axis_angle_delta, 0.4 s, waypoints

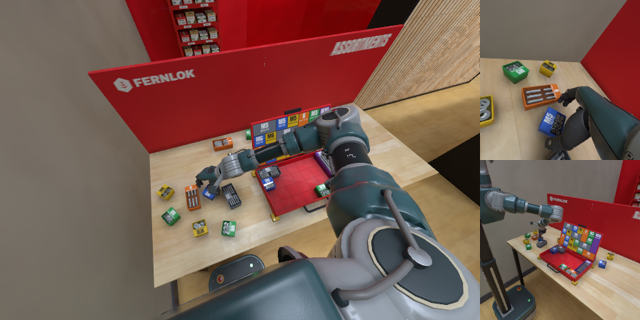R 447 0 66, -12 13 -98, 74 68 0, 75, tips 15 2 125, 24 92 126, 6 92 126, -10 40 66, -21 39 59. Base. Head -20 55. Camera 121 -28 712, 54 -19 -82, -34 -94 0

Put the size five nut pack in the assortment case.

position: 0.1 0.0 -3.0; rotation: -0.66 0.75 0.00 0.1; gripper: 4.3; thumb: 0.0 1.5 0.0; index: 0.0 -1.8 0.0; middle: 0.0 -1.9 0.0; ring: 0.0 0.0 0.0; little: 0.1 0.0 -0.1
base: 0.0 0.0 0.0
